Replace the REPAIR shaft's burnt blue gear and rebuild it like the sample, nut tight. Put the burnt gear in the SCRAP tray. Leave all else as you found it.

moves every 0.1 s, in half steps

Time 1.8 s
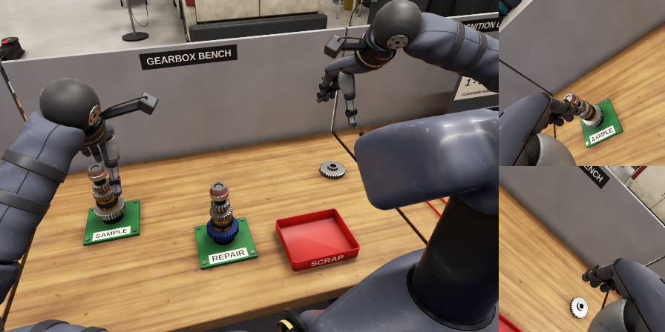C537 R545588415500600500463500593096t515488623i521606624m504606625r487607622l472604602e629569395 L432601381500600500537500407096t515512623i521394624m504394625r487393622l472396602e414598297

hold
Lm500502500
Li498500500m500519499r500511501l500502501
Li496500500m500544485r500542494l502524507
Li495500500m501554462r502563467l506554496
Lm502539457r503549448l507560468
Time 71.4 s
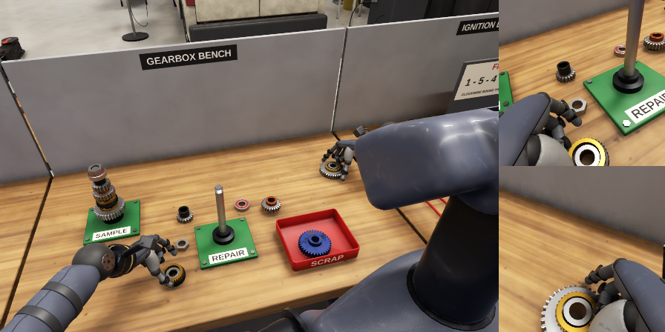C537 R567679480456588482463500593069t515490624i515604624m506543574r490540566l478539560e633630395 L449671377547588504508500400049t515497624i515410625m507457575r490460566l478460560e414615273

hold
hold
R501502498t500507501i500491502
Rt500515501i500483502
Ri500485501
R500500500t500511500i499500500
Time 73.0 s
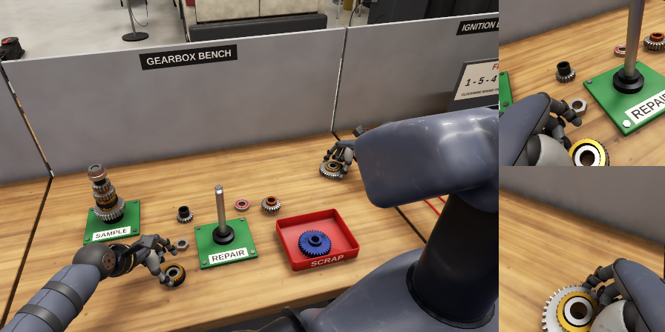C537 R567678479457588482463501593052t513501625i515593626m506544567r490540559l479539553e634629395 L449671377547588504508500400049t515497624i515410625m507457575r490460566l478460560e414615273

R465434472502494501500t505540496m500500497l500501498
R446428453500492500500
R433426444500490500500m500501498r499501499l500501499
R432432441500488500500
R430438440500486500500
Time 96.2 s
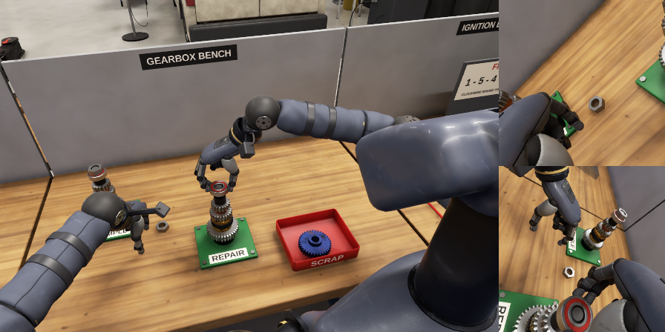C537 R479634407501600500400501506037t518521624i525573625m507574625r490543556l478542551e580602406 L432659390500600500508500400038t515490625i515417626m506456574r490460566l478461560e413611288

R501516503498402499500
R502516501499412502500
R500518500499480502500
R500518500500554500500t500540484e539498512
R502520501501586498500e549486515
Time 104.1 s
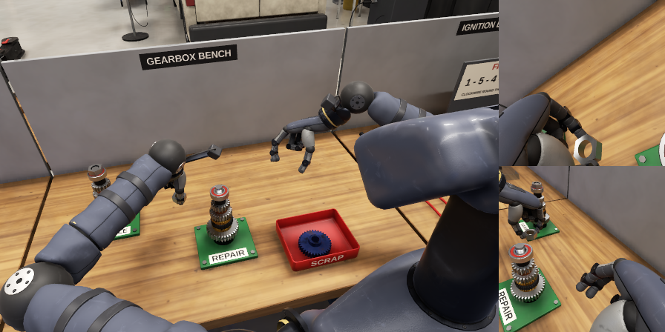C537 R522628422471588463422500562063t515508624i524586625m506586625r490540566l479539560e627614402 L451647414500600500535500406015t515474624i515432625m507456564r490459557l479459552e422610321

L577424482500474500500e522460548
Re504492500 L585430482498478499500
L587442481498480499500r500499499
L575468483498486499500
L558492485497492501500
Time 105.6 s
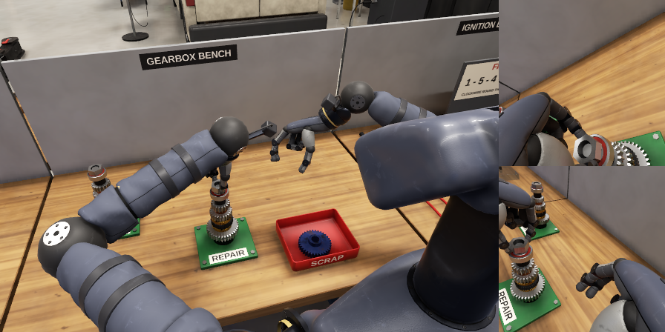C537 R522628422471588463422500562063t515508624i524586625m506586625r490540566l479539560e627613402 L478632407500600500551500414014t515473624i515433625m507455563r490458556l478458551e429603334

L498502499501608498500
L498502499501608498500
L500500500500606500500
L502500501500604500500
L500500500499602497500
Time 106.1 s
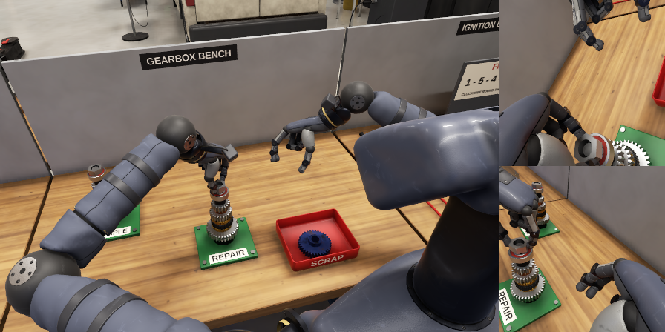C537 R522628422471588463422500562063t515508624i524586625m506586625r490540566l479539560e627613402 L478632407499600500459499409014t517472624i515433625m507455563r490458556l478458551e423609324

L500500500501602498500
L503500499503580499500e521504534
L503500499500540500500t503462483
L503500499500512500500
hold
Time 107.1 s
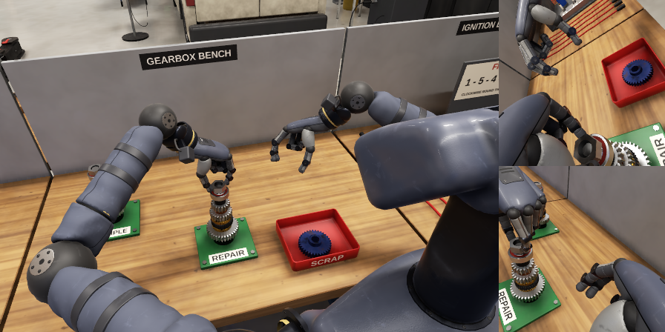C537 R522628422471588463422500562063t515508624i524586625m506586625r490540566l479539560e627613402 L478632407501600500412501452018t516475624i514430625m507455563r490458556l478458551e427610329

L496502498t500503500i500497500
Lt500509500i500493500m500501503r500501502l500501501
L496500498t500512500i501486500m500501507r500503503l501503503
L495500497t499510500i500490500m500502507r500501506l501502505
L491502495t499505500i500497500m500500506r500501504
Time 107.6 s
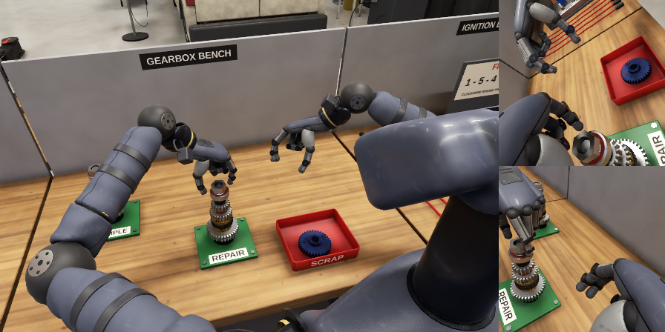C537 R522628422471588463422500562063t515508624i524586625m506586625r490540566l479539560e627613402 L477633406500600500412500452035t516487624i515417625m507457570r490460561l479461555e426610329

L488504493m500500505l500500502
L489504492500494500500r500500502l500500502
L490502488500490500500r500500502
L494502469500488500500r500500502
L493502453500488500500i501503500r500500502l501500502
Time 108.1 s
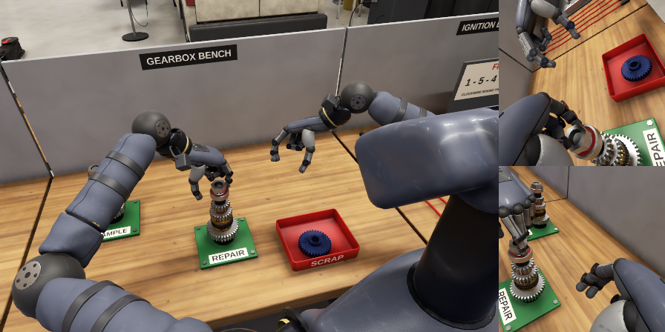C537 R522628422471588463422500562063t515508624i524586625m506586625r490540566l479539560e627613402 L475634403500600500415500447038t515488624i514413625m507457574r490460564l478461558e423611324

L473502456500488500500i502507500r500500502
L452500479500488500500i501510500
L451500515500488500500i499511500r500500501l500500501
L467502546500486500500i498508500
L503504554500486500500i498500500
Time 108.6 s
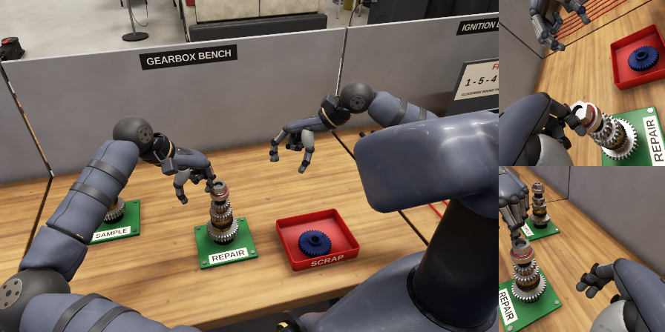C537 R521628422471588463422500562063t515508624i524586625m506586625r490540566l479539560e627613402 L466633402501600500422501437031t515488624i516428625m507457574r490460566l479461560e421611319

L536504542499488502500i498495500e517492536
L557504508499488502500i498491500e506490514
L559502475500490500500i499488501
L538500446500492500500i501493500
L501498439500490500500
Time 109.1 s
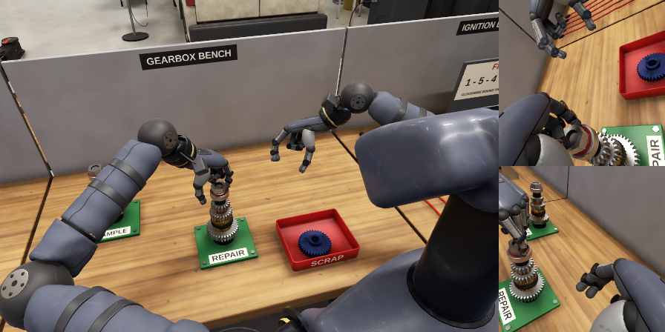C537 R522628422471588463422500562063t515508624i524586625m506586625r490540566l479539560e627613402 L477634400500600500429500429039t515488624i514411625m507457574r490460566l479461560e421610320

L467500460500488500500i502505500
L447502490500488500500i501509500
L454502527500488500500i499510500
L471502555500486500500i496507500
L512504554500486500500i497496501
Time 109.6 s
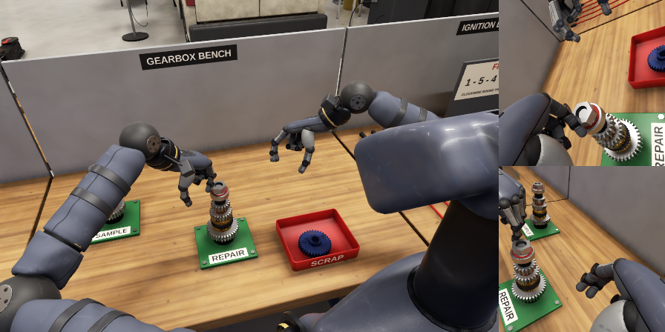C537 R521628421471588463422500562063t515508624i524586625m506586625r490540566l479539560e627613402 L468633400501600501436501423031t515488624i517429624m507457574r490460566l479461560e419610315

L546506536499486502500i497491501
L562504499499488502500i498488501
L559500466499490502500i500491500
L525498445500490500500i501499500
L485498444500488500500i502503500
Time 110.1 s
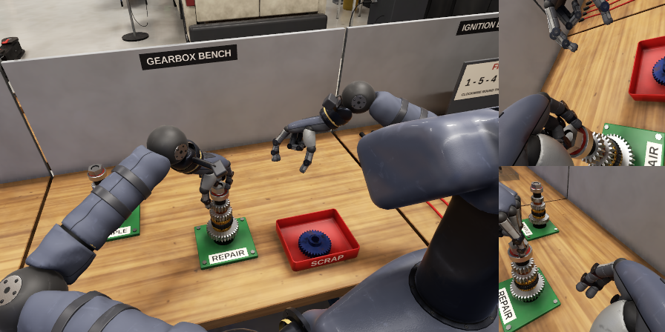C537 R522628422471588463422500562063t515508624i524586625m506586625r490540566l479539560e627613402 L479634399500600500445500416039t515488624i514412625m507457574r490460566l479461560e420610317

L457500470500488500500i501506500
L446502503498488499500i500508500e492492477
L455502537500486500500i498507500e502492505
L481504558500484500500
L524506549499486502500i497493500
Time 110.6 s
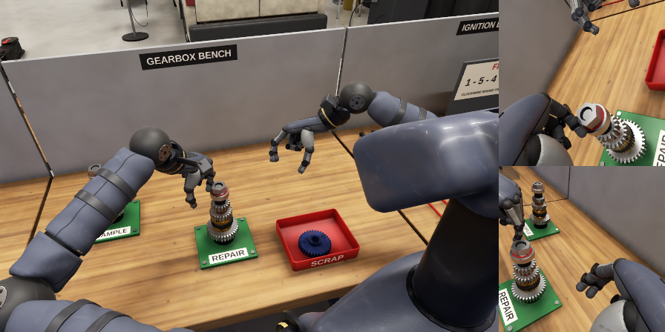C537 R521628422471588463422500562063t515508624i524586625m506586625r490540566l479539560e627613402 L469634401501600501456501410031t515488624i516428625m507457574r490460566l479461560e418609314

L556504527499488502500i497489501
L565500489500490500500i498489500
R506496497 L552498458500490500500
L511498445500488500500i502502500
L475500453500488500500i502506501
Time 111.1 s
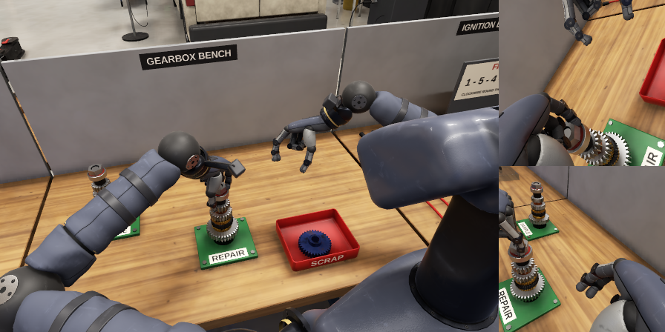C537 R522628422471588463422500562063t515508624i524586625m506586625r490540566l479539560e628613402 L480634396500600501465501406040t515488624i515410625m507457574r490460566l479461560e419608317

L451502481500488500500i501508501
L443502513499486502500i498509500
R495502502 L459502544499484502500i497504499
R493504505500498500500 L494504558498486499500i497495500
R499504506 L535504544498488499500i497491500e522494552
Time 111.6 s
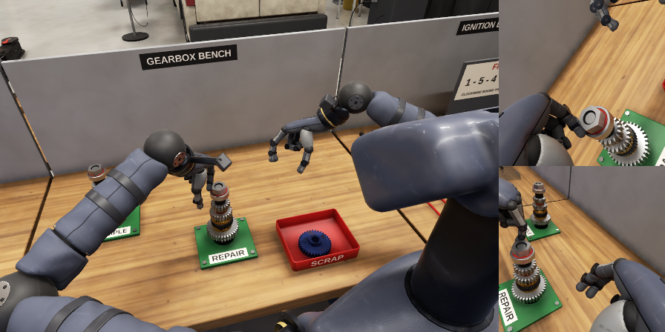C537 R520628422471588463421500561063t515508624i524586625m506586625r490540566l479539560e627613402 L472634401501600500476500403032t515488624i515426625m507457574r490460566l479461560e419608315

L563502518499488502500i498489501e518490543
R509498500 L565500480500490500500i500493500
R506496497500502500500 L547498455500490500500
R498496495 L532498458500488500500i502505500
L526500482500488500500i502505500
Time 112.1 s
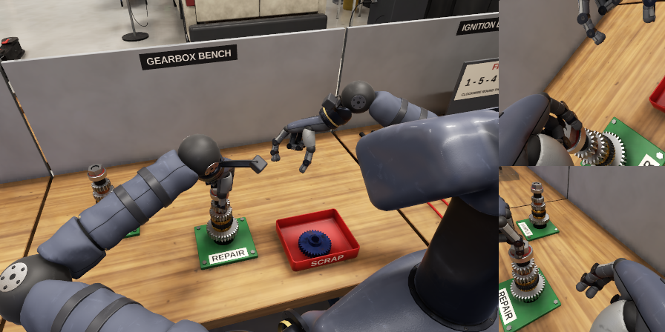C537 R522628422471588463422500562063t515508624i524586625m506586625r490540566l479539560e627613402 L484634396500600501486501401037t515488624i514415625m507457574r490460566l479461560e421607321

L515502519
L497500548
L471498555
L453496545
L464496524
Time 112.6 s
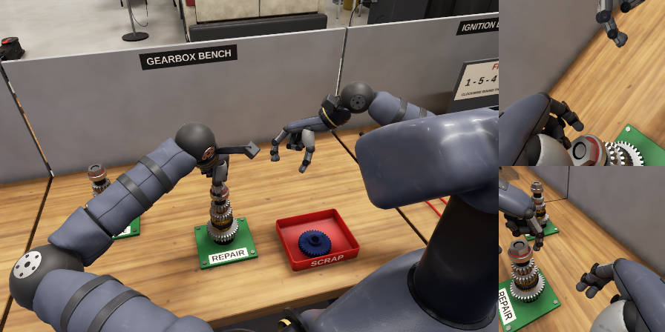C537 R522628422471588463422500562063t515508624i524586625m506586625r490540566l479539560e627613402 L479634407500600500489500401036t515488624i515418625m507457574r490460566l479461560e424607325

L486498509
hold
hold
hold
hold
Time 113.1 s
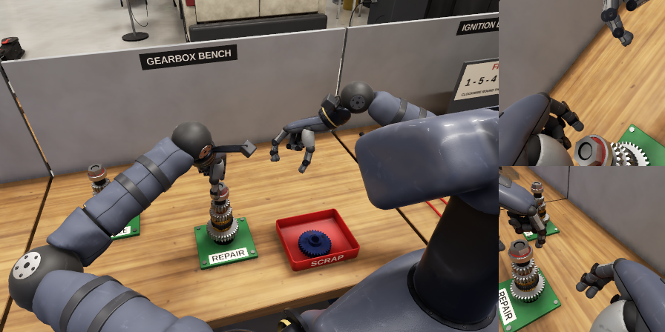C537 R522628422471588463422500562063t515508624i524586625m506586625r490540566l479539560e627613402 L479634407500600500489500401036t515488624i515418625m507457574r490460566l479461560e424607325

L499502497t500492500i500509500
L499502497500502500500t500489500i500512500
Lt500489500i500512500
Lt500491500i500511500
Lt500491500i500510500
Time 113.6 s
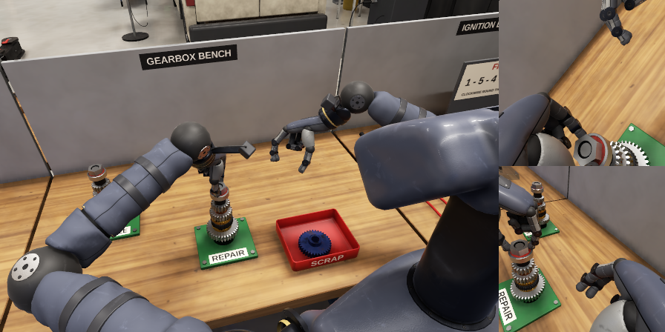C537 R522628422471588463422500562063t515508624i524586625m506586625r490540566l479539560e627613402 L478634407500600500488500401017t515476624i515432626m507457574r490460566l479461560e423607325

Lt500499500i500501500
Lt501483495i503518494m500500499r500500498l500500499
Lt504465485i507536483m500500497r500500497l501500497
Lt506453475i509546472r500500497
Lm500500497r500500497l501499497
Lt506453474i510547471m500500497r500500497
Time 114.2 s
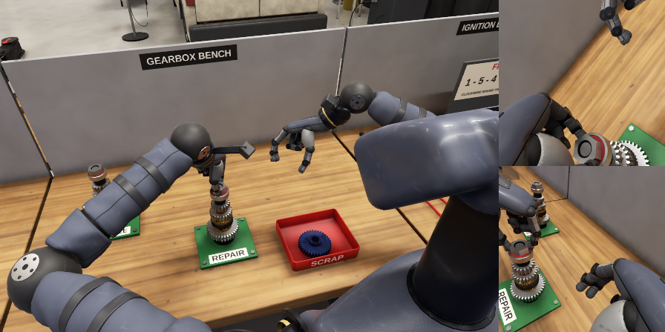C537 R522628422471588463422500562063t515508624i524586625m506586625r490540566l479539560e627613402 L478634407500600500488500401013t515473624i515433625m507456571r490460563l479461557e423607325

L500500500500504500500t506454475m500500497r500500497l500500498
L501498503500520500500t506455476i510549471m500500497r500500497l500500498
L501498503500538500500
L501498503500548500500t505456476m500500497r500499497l500499498
L501498503500552500500e500502500
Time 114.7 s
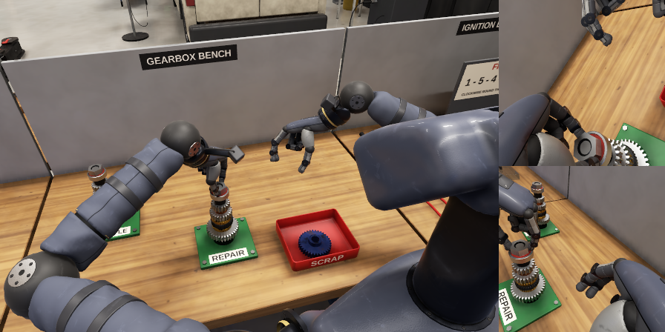C537 R521628422471588463422500562063t515508624i524586625m506586625r490540566l479539560e627613402 L478634407500600500465500406012t518471624i515431625m507456566r490460559l479460553e423609323

L504498502500552500500m500500497l500499498
L504498502501552498500
L504498500501552498500t500457476i511550470m500499498r499499499l500499499
L505498498500552500500
L507498499500552500500t497458477r500499499
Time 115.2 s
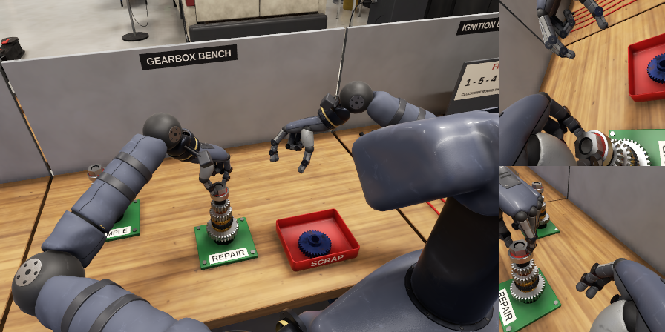C537 R521628422471588463422500562063t515508624i524586625m506586625r490540566l479539560e627613403 L477634407500600500427500432012t523470623i514431625m507456563r490458556l478459551e424610326

L507498499500548500500
L508498498500532500500t494458477r500499499
hold
L507498495498506499500t490458477i510551469
hold
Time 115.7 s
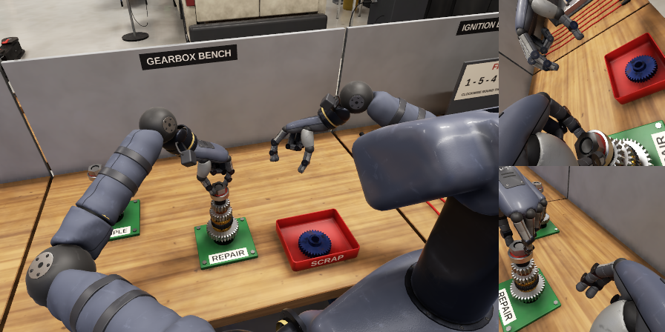C537 R521628422471588463422500562063t515508624i524586625m506586625r490540566l479539560e627613402 L477634408500600501414500449011t526470623i514431625m507455562r490457556l478458551e426611329

hold
Lt493467485i508542480
L509496496t496488497i503516497
Lt500501500i500499500
Lt500501500i500497500
Lt500501499i500496499
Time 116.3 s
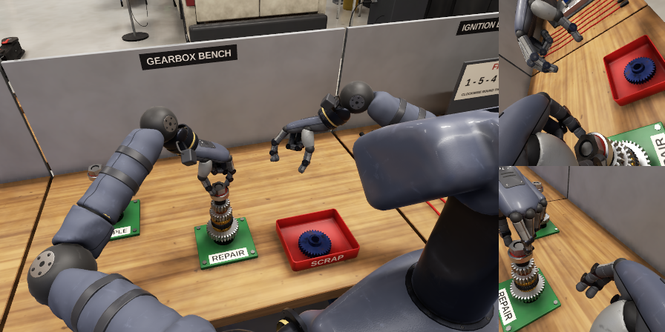C537 R521628422471588463422500562063t515508624i524586625m506586625r490540566l479539560e627613402 L478634407500600500413501450015t526473624i514430625m507455562r490457556l478458551e427611329

L501498498t500502499i500496500
Lt494513500i500490500m500501505r500500503l501502502
L498498504t492512501i501494500m500501506r500501503l501503503
L494486511t492508501i501498500m500500506r500502507l500502505
L486470522t494502501m499500506r500501504e508474515
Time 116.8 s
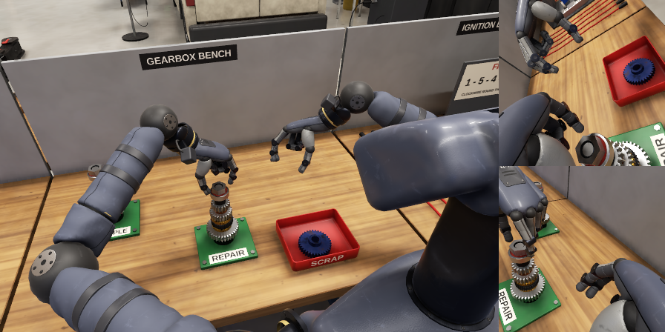C537 R522628422471588463422500562063t515508624i524586625m506586625r490540566l479539560e627613402 L478633407500600500413500451030t520484624i515420625m507456567r490458559l479461554e427611330

L475450543m499500505l501500503
L465436561m500500504r500500502l501500502
L461426568m500500502
L462424566r500500502l500500502
L470436552r500500502
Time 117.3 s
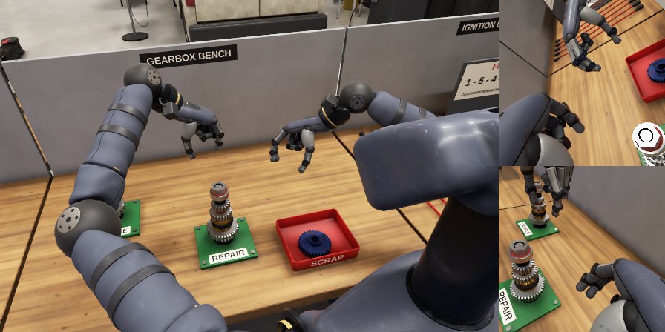C537 R522628422471588463422500562063t515508624i524586625m506586625r490540566l479539560e627613402 L469616423501600500413501451031t516485625i515422625m506456574r490459564l479461558e437598343

L477454538
L487474520
Lr500501501
hold
hold
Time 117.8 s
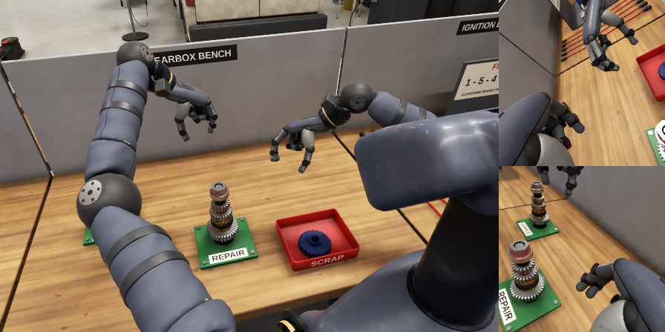C537 R522628422471588463422500562063t515508624i524586625m506586625r490540566l479539560e627613402 L466609429501600500413500451031t516485625i515422625m506457574r490460566l479461559e444592348

hold
hold
hold
hold
hold
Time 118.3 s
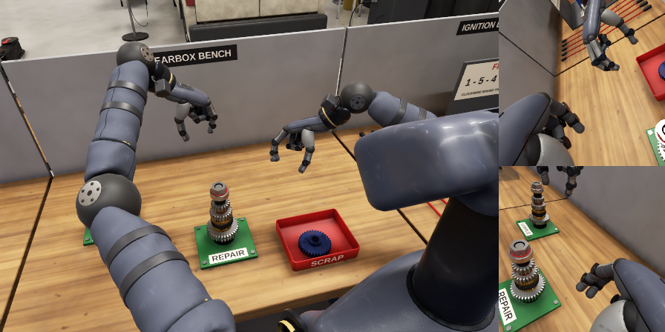C537 R522628422471588463422500562063t515508624i524586625m506586625r490540566l479539560e627613402 L466609428500600500413500451031t516485625i515422625m506457574r490460566l479461559e443592348

hold
hold
hold
hold
hold
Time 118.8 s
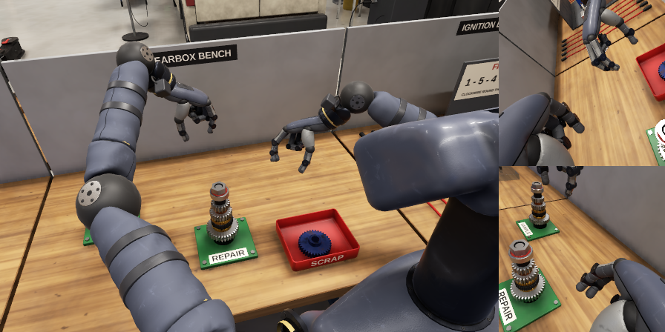C537 R522628422471588463422500562063t515508624i524586625m506586625r490540566l479539560e627613402 L466609428500600500413500451031t516485625i515422625m506457574r490460566l479461559e443592348

done
